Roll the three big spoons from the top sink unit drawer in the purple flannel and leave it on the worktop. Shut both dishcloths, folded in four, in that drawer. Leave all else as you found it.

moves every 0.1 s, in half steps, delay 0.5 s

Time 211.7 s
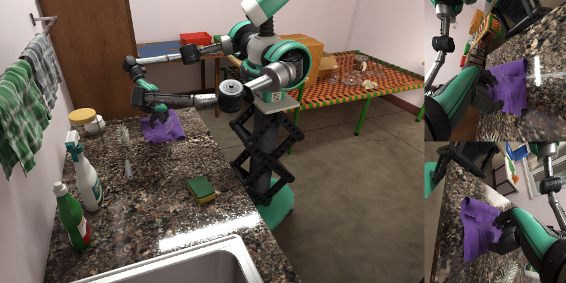C535 R420654539496594465597495475040t515519625i521575625m504574625r487575622l473577609e464612606 L433653502475594525440505421040t515481624i521426625m504426626r487425622l472423609e510609474

hold
hold
hold
hold
R496514498 L498514504
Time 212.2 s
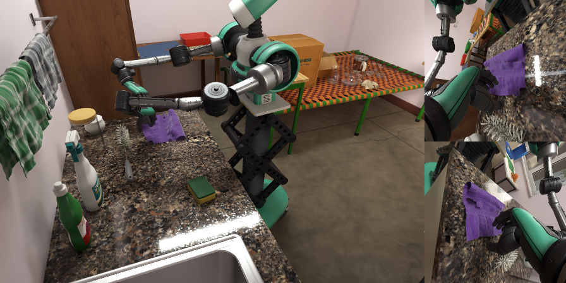C535 R410654535497594466597494475040t515519625i521575625m504574625r487575622l473577609e453612603 L422654498476594526440506421040t515481625i521426625m504426626r487425622l472423609e499609470

R499526497 L501526507
R502532496 L502532510
R499530497 L501532507
R497530496 L501532507
R499532497 L499532506
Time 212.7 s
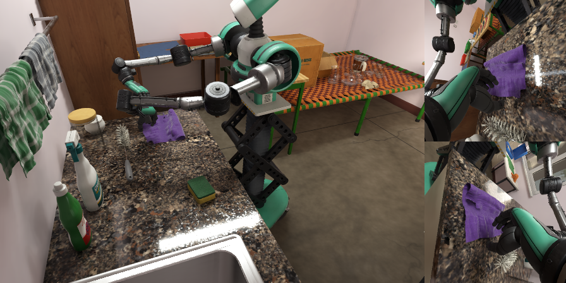C535 R411654536496594465597495475040t515519625i521575625m504574625r487575622l473577609e454612603 L423654499476594525440506421040t515481625i521426625m504426626r487425622l472423609e499609470

R500534500 L500534504
R500530500 L501530503
R500518500 L502518501
hold
hold
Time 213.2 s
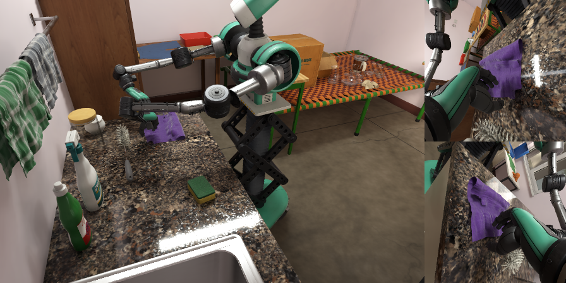C535 R410662535496594465597494475040t515519625i521575625m504574625r487575622l473577609e454614600 L423662501476594525440506421040t515481625i521426625m504426626r487425622l472423609e499613472

R500498500
hold
L499500502
R500500500
R501502498 L500502500
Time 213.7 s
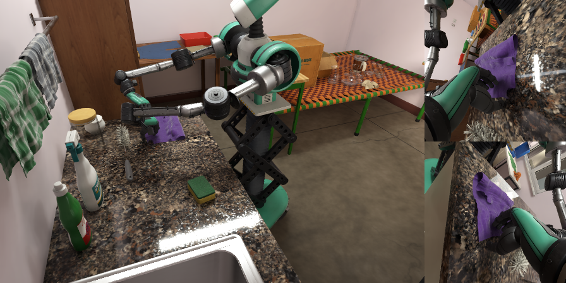C535 R410668535496594465597494475040t515519625i521575625m504574625r487575622l473577609e455615598 L423668501476594525440506421040t515481625i521426625m504426626r487425622l472423609e499615473

R501502498 L500502500
R500502500
R500502500 L499502502
R501502498
R501502498
L500502500
R500502500
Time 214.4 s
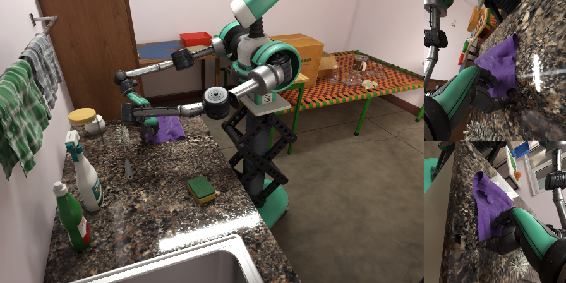C535 R410668534496594465597494475040t515519625i521575625m504574625r487575622l473577609e455615597 L423668501476594525440506420040t515481625i521426625m504426626r487425622l472423609e498615473

R501502498 Lt501499500
Lt501499499
hold
hold
R500500500 L502500501
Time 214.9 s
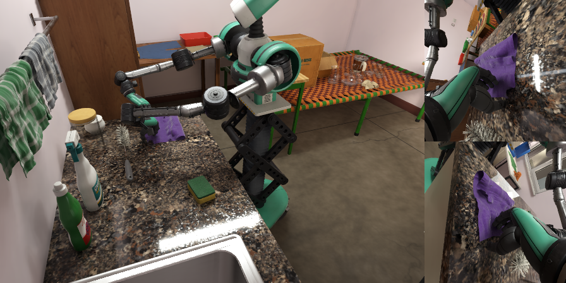C535 R410669534496594465597494475040t515519625i521575625m504574625r487575622l473577609e456615597 L423669501476594525440506420040t515481625i521426625m504426626r487425622l472423609e498615474

hold
L502500501501500498500
L500500500
Lt501500501
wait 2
R500500500
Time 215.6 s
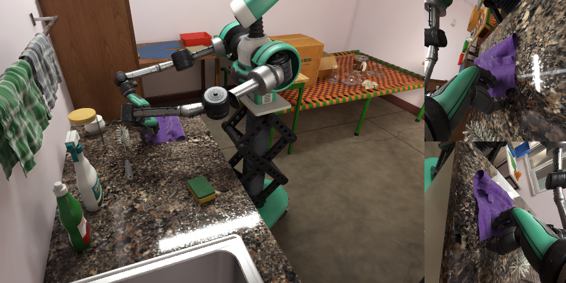C535 R410669534496594465597494475040t515519625i521575625m504574625r487575622l473577609e456615596 L423669501475594525440506421040t515481624i521426625m504426626r487425622l472423609e498615474

R498502499
Lt501501500
R500504500t500503500i500498501m500497500r500496500l500497500 Lt501497500i500503500m500503500r500503500l500503500
Rt500505500i500496500m500495500r500494500l500494500 Lt500495500i500505500m500505500r500505500l500505500
R500502500i500495500m500495500 Li500505500m500505500l500505500
Rt501505500i500494500m500495500r500494500l500495500 Lt500495500i500505500m500505500r500505500l500505500
